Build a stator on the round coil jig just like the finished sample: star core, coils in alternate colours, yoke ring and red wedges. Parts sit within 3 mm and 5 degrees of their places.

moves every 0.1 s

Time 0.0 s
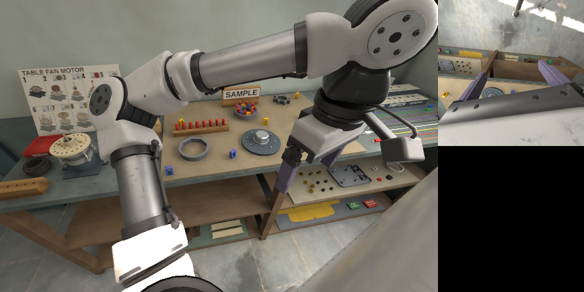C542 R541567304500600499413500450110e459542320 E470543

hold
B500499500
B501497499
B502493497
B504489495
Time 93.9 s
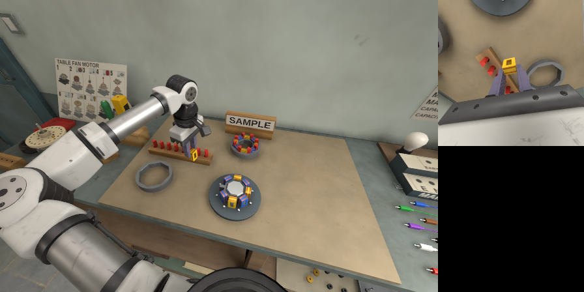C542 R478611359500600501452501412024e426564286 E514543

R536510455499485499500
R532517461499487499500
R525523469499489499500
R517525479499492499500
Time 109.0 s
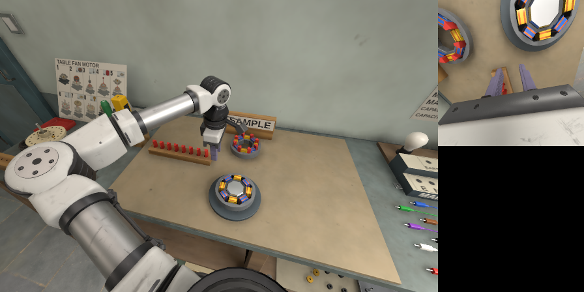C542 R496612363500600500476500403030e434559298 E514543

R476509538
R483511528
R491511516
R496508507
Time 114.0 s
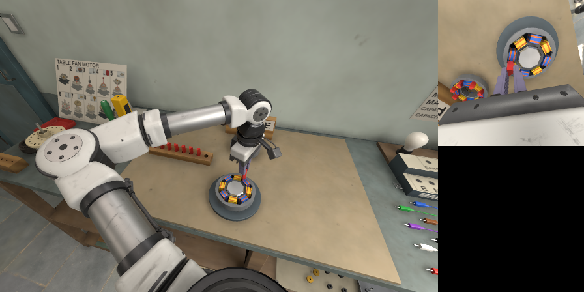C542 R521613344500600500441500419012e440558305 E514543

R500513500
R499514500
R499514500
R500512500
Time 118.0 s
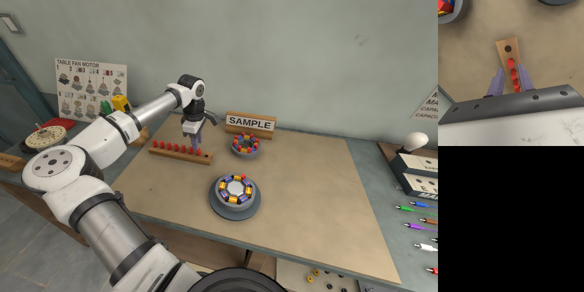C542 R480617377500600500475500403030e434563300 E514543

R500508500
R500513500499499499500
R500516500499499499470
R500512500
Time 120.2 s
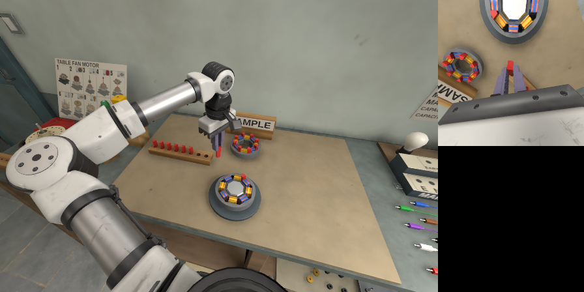C542 R502603357500600500426500433012e435557299 E514543

R545503459499536500500
R542506462499532500500
R537508466499526499500
R528510473499519499500
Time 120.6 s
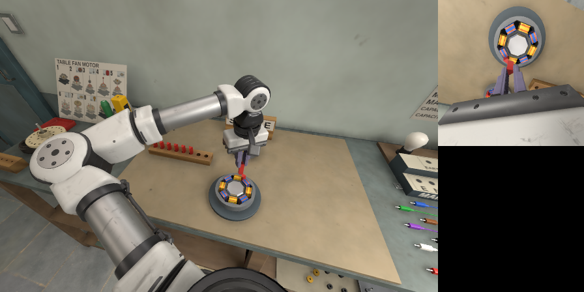C542 R518604343500600501405500469012e439559304 E514543

R520512482499512500500
R511511490500506500500
R505507495
R501503499
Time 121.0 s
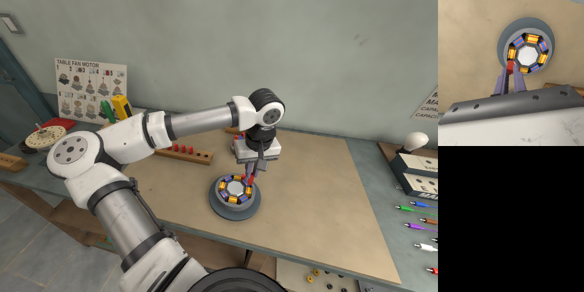C542 R525608336500600500401500485012e441561307 E514543

R500501500
hold
R500500500
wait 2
R500501500
R500503500
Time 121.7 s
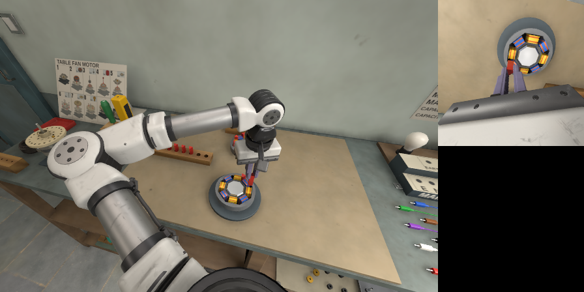C542 R525609336500600500401500484012e441561307 E514543

R500506500501500500500
R500508500502500500500
R500509500
R500510501501500500500
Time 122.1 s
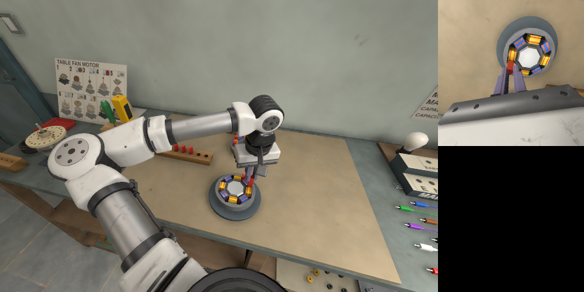C542 R525612336500600502401500484012e440563307 E514543

R500512501
R500514500
R500513500
R500511500
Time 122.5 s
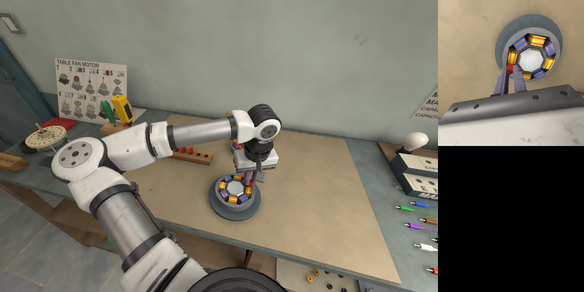C542 R525618336500600503401500484012e440565307 E514543

R500507500
R500504500
hold
hold
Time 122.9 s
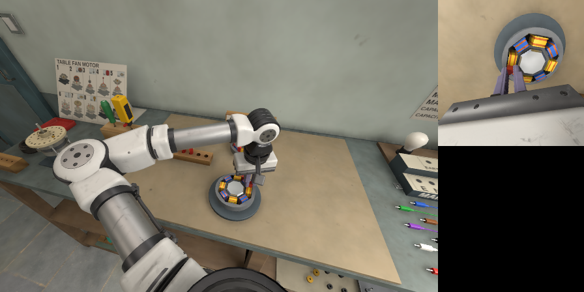C542 R525620336500600503401500484012e440566307 E514543

hold
R500500500500500500510
R500500500500500500506
hold
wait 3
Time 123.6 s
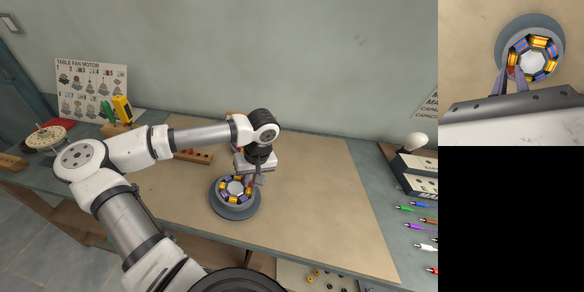C542 R525620336500600503401500484018e440566307 E514543

R500498500
R500495500
R500489500
R500483500500499500500
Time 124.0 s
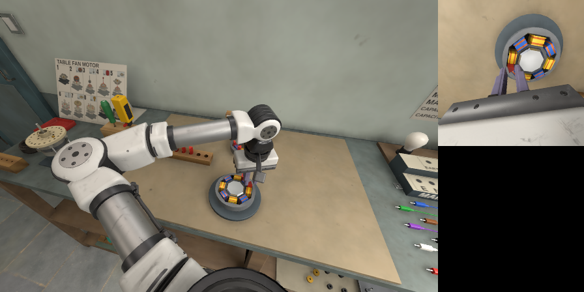C542 R525617336500600503401500484018e440565307 E514543

R496479503500497500500
R489479509500495500500
R479483517500489500512
R469488525500483500500
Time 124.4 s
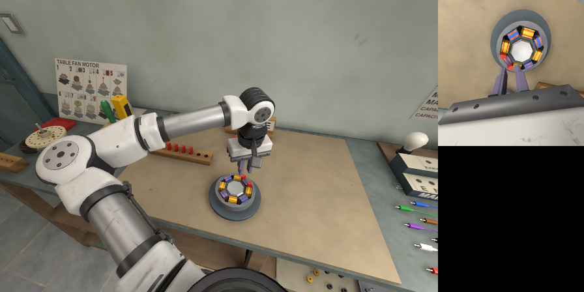C542 R521609340500600503403501476018e438561304 E514543

R461492532499477500500
R456496537499472500500
R453498539500469500500
R451499540500467500500
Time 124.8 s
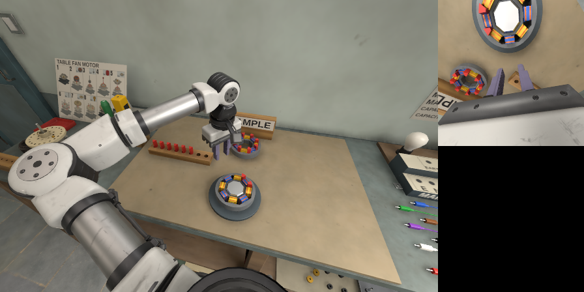C542 R500607357499600501424500435030e434560298 E514543

R451500540500467499500
R453503539500469499500
R456507537500472500500
R461511533501476500500
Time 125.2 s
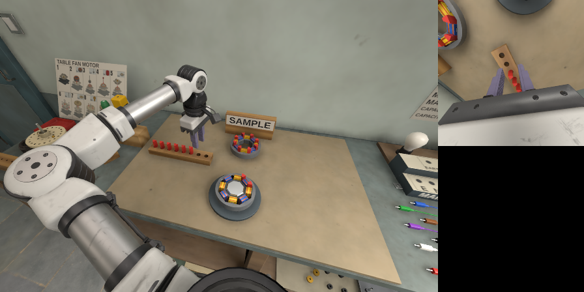C542 R480609373500600499459500409030e433561297 E514543

R470515526501481500500
R480518517501487500500
R489517510500493500500
R495511505
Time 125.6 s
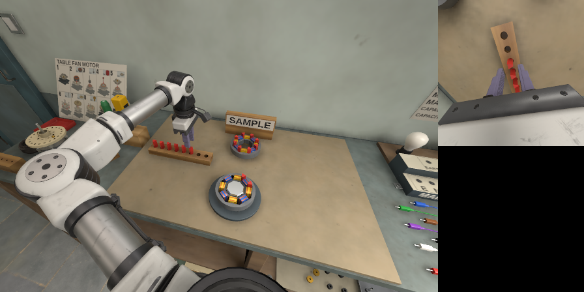C542 R472616379501600499475500403030e433564298 E514543

R499506502
R500503500501500501500
R500501500
hold
hold
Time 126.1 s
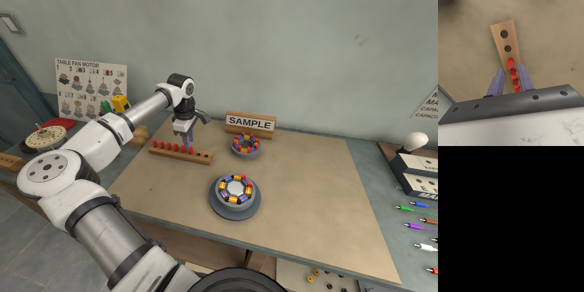C542 R472617379500600500475500403030e433565298 E514543

hold
R500503500
R500508500
R500514500499499500500
R501517500499499500470
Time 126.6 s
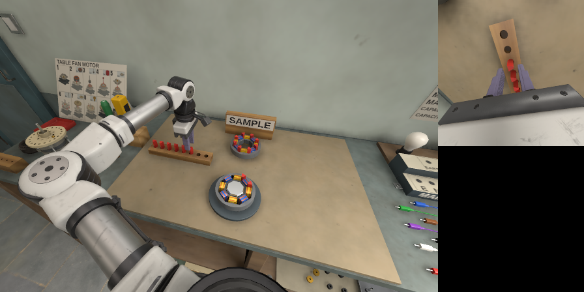C542 R472620379500600500475500403030e433566298 E514543

R501512500
R500505500
hold
R500501500
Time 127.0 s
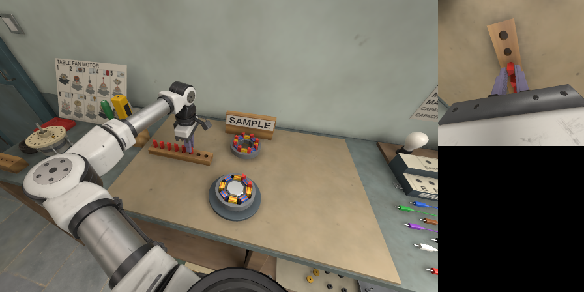C542 R472623379500600499476499403012e433568299 E514543

hold
hold
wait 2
R500497500
R500492500
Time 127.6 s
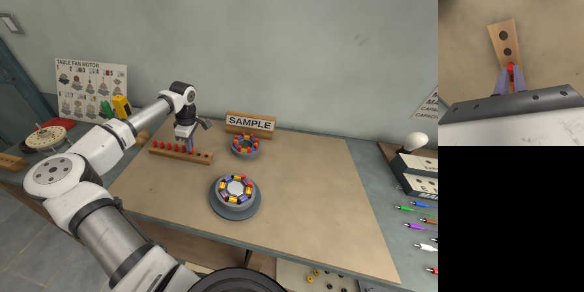C542 R472622379500600499476499403012e433567299 E514543

R500484500
R500477500
R502472498500499500500
R506471495500498500500
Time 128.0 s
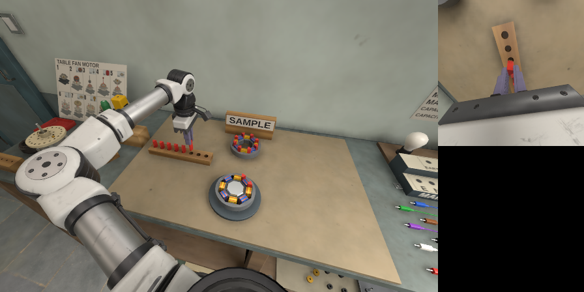C542 R473612379500600500477500403012e433563298 E514543

R514473488500496500500
R523478480500493500500
R534484472500490500500
R541490466500488499500
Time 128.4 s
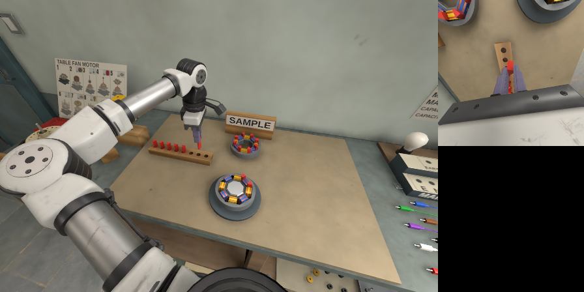C542 R484604369500600500488500401012e433557296 E514543

R546496461499486499500
R547501459499485499500
R545505461500486499500
R541508465500488499500
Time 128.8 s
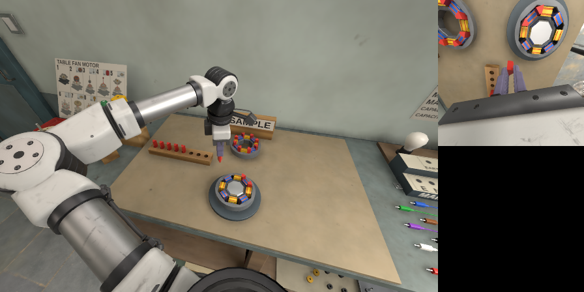C542 R503604353500600501509501400012e434552295 E514543

R532510473499492499500
R523512481499495500500
R513511489
R506508495500499500500
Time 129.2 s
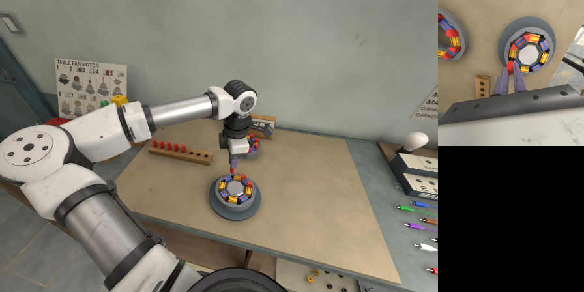C542 R512608346500600500515500401012e436551297 E514543

hold
hold
R500500500
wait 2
R500502500
R500504500500500499500
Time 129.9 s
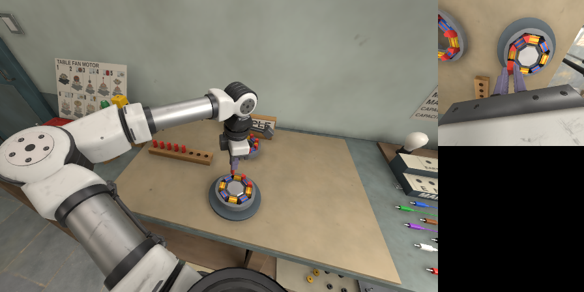C542 R512609346500600500516500401012e436551297 E514543

R499506499
R499507499
R500509500
R500511500
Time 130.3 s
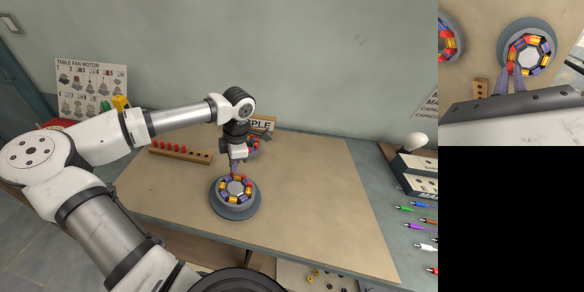C542 R512612346501600500516500401012e435553297 E514543

R500514500
R500514500
R500513500
R500511500
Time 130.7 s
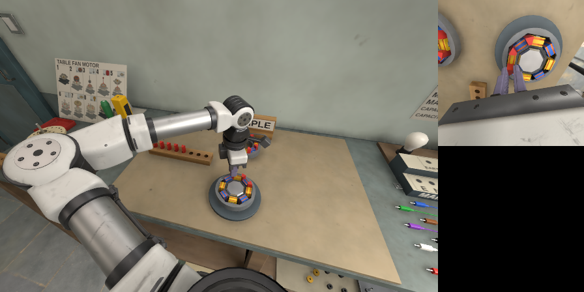C542 R512617345501600500516500401012e435556298 E514543

R500508500
R500505500
hold
hold
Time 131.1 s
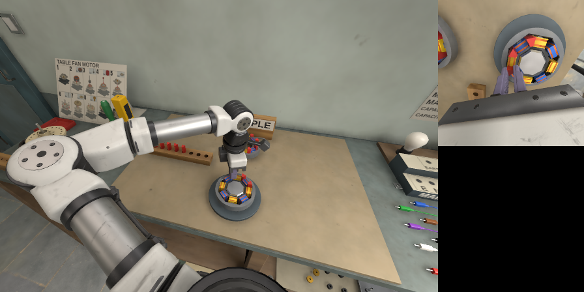C542 R512620345501600500516500401012e435557298 E514543

hold
R500500500500499500510
R500500500500499500506
hold
hold
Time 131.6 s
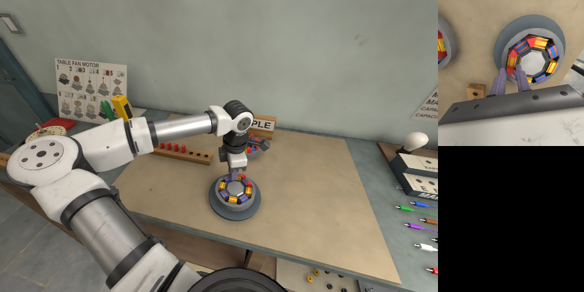C542 R512620345501600500516500401022e435557298 E514543

R500498500
R500494500
R499488500
R499481501
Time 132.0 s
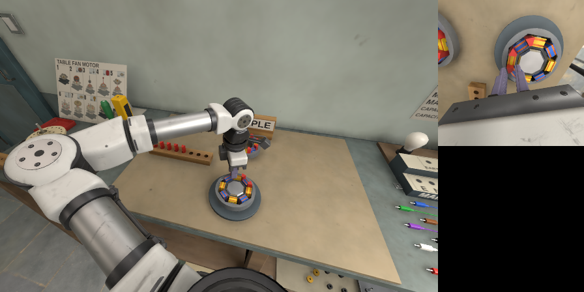C542 R512618345501600500516500401018e435555298 E514543

R495478504500501500500
R488478509500503500500
R478481517500505500512
R467486526500508500500
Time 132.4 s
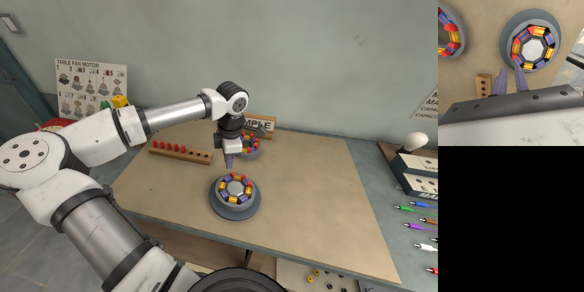C542 R507609349501600500512500401018e434553295 E514543

R457492533500510500500
R451496537500512501500
R448499539500514501500
R448502540501514501500
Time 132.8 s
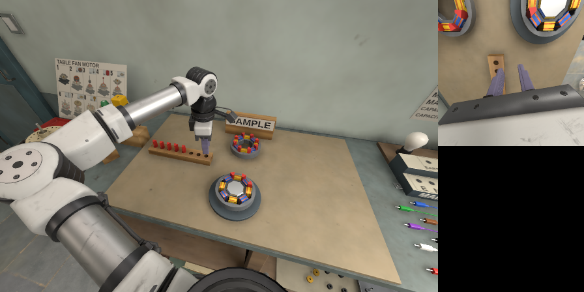C542 R487606364501600499495500400030e432557293 E514543

R451506538501513501500
R456511534501511501500
R465516527500509501500
R476519519500506501500
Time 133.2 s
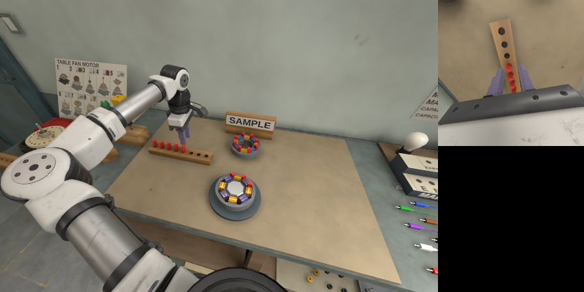C542 R468611378501600499478500402030e432562296 E514543

R486518511501503501500
R494513505
R498507502
hold
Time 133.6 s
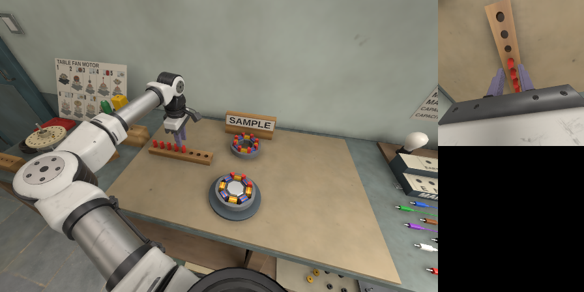C542 R464617381500600500476500403030e432565297 E514543

hold
hold
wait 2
R500504500
R500508500
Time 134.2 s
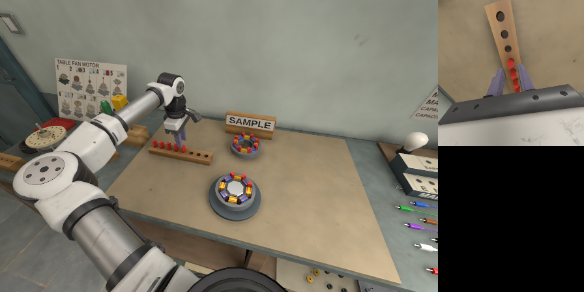C542 R464617381500600500476500403030e432565297 E514543

R501514500
R501516500499500500470
R500512500
R500505500
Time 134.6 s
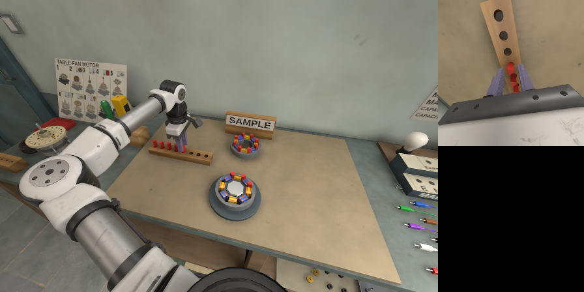C542 R465623381500600499476499403030e432568297 E514543

hold
hold
hold
hold
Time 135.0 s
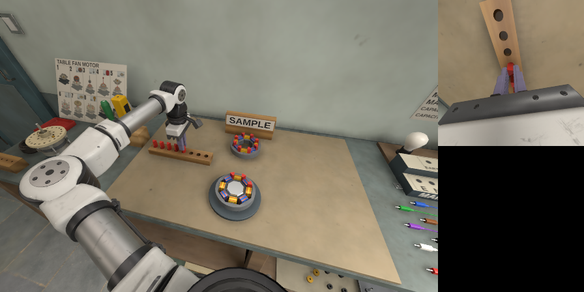C542 R465623381500600499476499403012e432568297 E514543

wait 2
R500497500
R500493500
R500486500
R500480500
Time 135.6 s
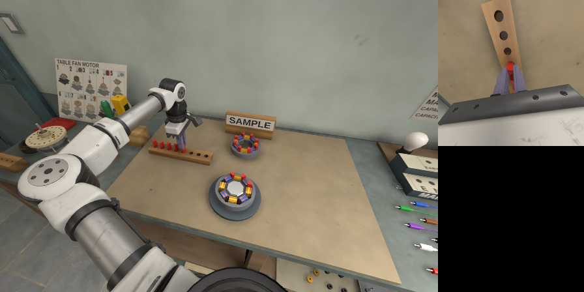C542 R465620381500600499476499403012e432566297 E514543

R502474499500499500500
R504472496500496500500
R509473491500491500500
R516476483500485499500
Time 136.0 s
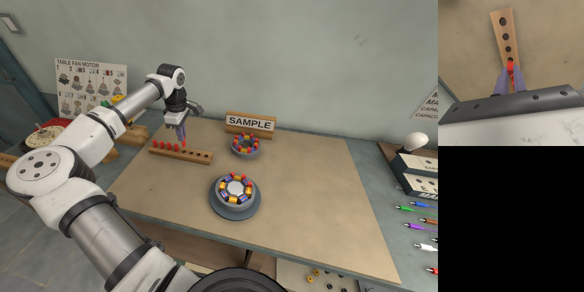C542 R466609379500600499482499402012e433560296 E514543

R525482474500478499500
R532488467500472500500
R538494462500467500500
R541498459499463499500
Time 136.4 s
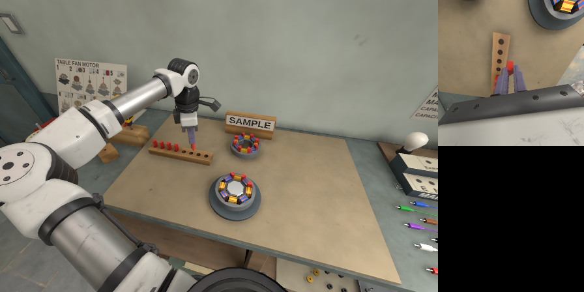C542 R479603366500600501522501402012e431554291 E514543

R541501457499462499500
R540503458499464499500e500486491
R537506462500468499500e501491495
R533508467500473499500e499505502
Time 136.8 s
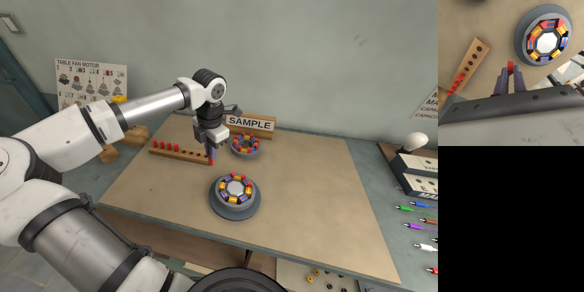C542 R494603351500600500564500423012e431548287 E514543

R525510474499481499500e499510505
R517512483499489499500
R509510490499495500500
R504507496500498500500
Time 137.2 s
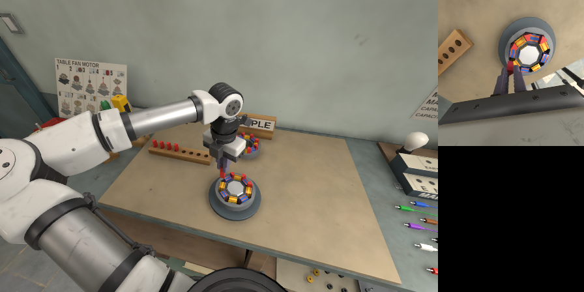C542 R504608341500600500581500441012e431550288 E514543

R502504499
hold
hold
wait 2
R500501500
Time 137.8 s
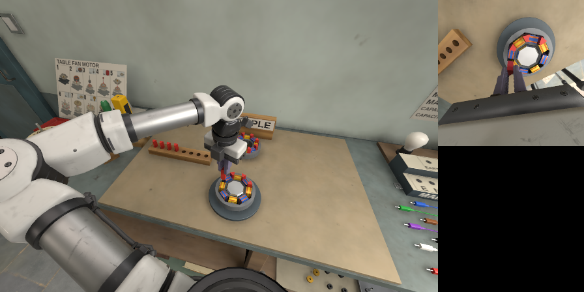C542 R505609341500600500581500441012e431550289 E514543

R500503500
R500506500
R500508500
R500510500
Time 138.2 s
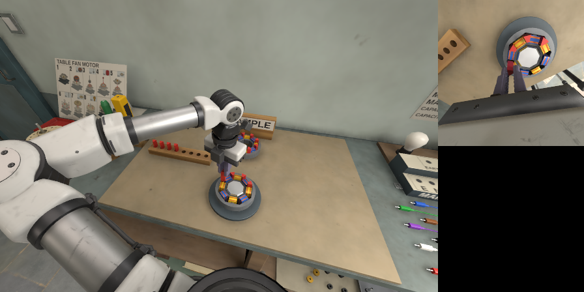C542 R505612341500600500581500441012e431551289 E514543

R500511500
R500513500
R500515500
R500514500
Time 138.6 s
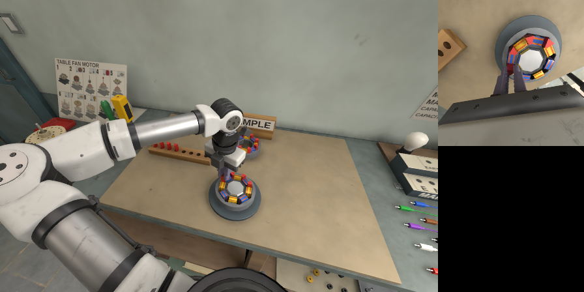C542 R505618341500600500581500441012e430553290 E514543

R500511500
R500507500
R500504500500501500500
R500502500
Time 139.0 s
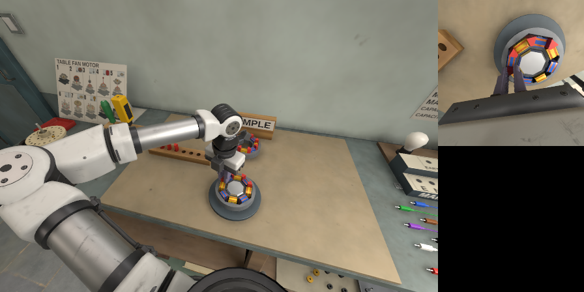C542 R505620341500600500581500441012e430555290 E514543

hold
hold
R500500500500500500510
R499500500500500500506
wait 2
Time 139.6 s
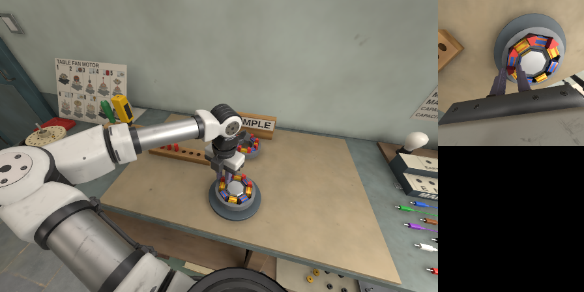C542 R505620341500600500581500441022e430555290 E514543

R500499500
R501495500
R500489500
R500484500
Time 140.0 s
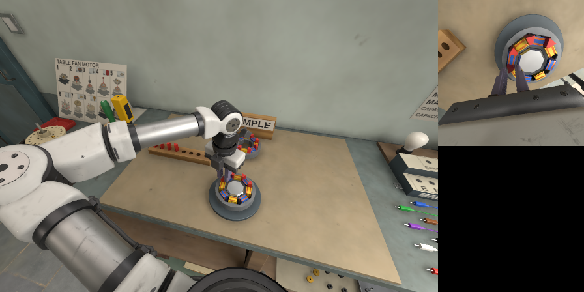C542 R505618341500600500581500441018e430554290 E514543

R497480503500502500500
R492480508500505500500
R484482515500510500512
R474487523500516500500
